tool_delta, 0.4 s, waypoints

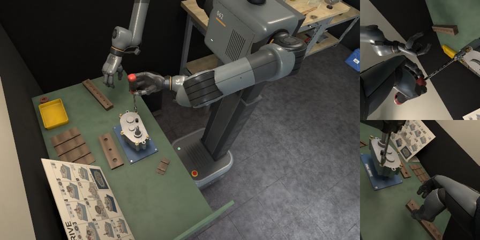R -242 811 776, 0 100 0, -49 0 -87, 46, tips 17 16 124, 26 78 125, 6 78 125, -13 40 66. L -127 711 635, -80 5 -60, 60 -4 -80, 18, tips 16 -27 123, 25 -62 125, 6 -62 124, -14 -64 121. Base. Camera 1807, 8 82 57, 99 -10 0

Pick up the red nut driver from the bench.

R501500500500500500501t500500500i500500500m500500500r500500500 L505501499499500499485t504464485i498523490m500513494r500504499
